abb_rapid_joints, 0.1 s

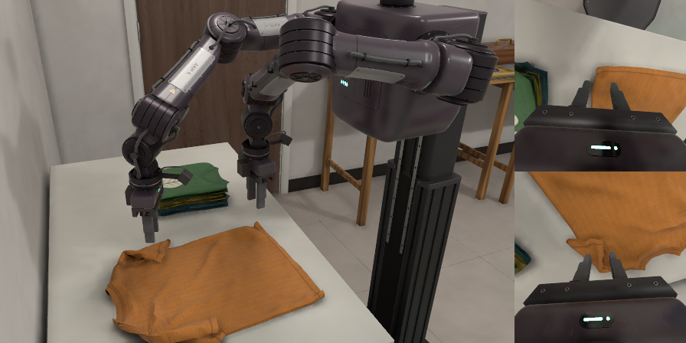R joints 94 0 -128 49 -61 27 -10, 611 -67 88, 0 0 -100, 42 91 0, 34. L joints 102 -10 -117 97 -60 8 20, 339 -97 96, 0 0 -100, -6 100 0, 38. Torso joints 750. Base. Camera 774 839 685, -38 -81 -44, -91 42 1
T_ROB_R: MoveAbsJ [93.9,-0.3,-128.4,49.4,-61.3,27.1,-10.1], vmax, fine, tool0;
T_ROB_R: g_MoveTo 33.5;
T_ROB_L: MoveAbsJ [101.6,-10.4,-117.2,97.1,-59.6,7.8,20.4], vmax, fine, tool0;
T_ROB_L: g_MoveTo 38.4;
Set_torso [750.2];
Set_base [0.0,0.0,0.0];

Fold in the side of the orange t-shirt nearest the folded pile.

T_ROB_R: MoveAbsJ [90.8,-1.1,-128.0,46.4,-60.9,25.8,-11.9], vmax, fine, tool0;
T_ROB_L: MoveAbsJ [99.6,-12.5,-119.4,95.0,-57.9,6.7,18.7], vmax, fine, tool0;
Set_torso [756.6];
Set_base [0.1,0.0,0.0];
